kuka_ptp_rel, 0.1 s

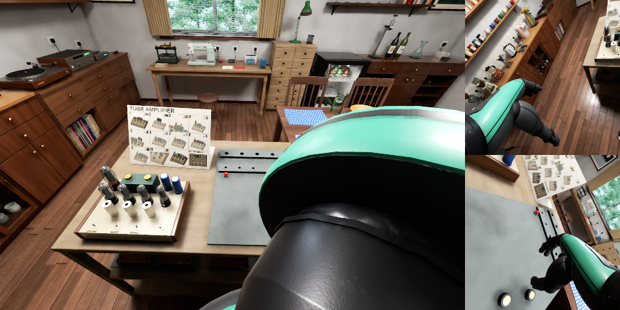R joints -61 13 46 132 39 -46 -11, 175 -494 126, -3 -22 -98, 98 -20 2, 54, tips 15 12 124, 23 81 125, 7 81 125, -10 40 66, -22 39 59. L joints 10 62 46 127 78 -116 17, 310 414 494, 0 0 -100, -100 0 0, 96, tips 15 12 123, 21 -106 124, 4 -106 125, -13 -107 122, -28 -104 102. Torso joints 374. Base. Head -50 40. Camera 63 -65 660, 47 -58 -66, -77 -64 2

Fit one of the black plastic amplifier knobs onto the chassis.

R: PTP_REL {A1 -1.70, A2 -1.88, A3 -0.57, A4 -1.78, A5 3.97, A6 3.25, A7 -6.02}
L: PTP_REL {A1 -0.09, A2 -0.14, A3 0.04, A4 0.06, A5 -0.10, A6 0.00, A7 -0.07}
